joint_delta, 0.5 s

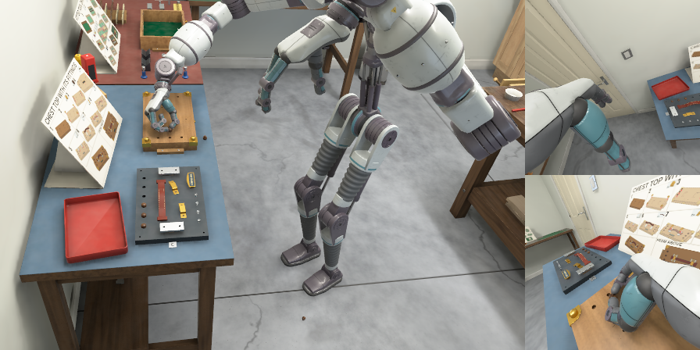R joints 53 62 -71 85 135 -32 -23, 640 -293 853, -19 68 -71, 96 27 1, 1, tips 24 41 134, 27 71 136, 9 55 81. L joints 90 65 -42 103 73 -98 29, 645 427 1415, 0 0 -100, -100 0 0, 119, tips 21 14 152, 30 -130 154, 6 -130 154. Torso joints 555. Base. Camera 1181 1109 1906, -45 -63 -64, -86 51 10

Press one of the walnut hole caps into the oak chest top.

R489491512482521480489499t500505498i501496498m500500500 B500500500
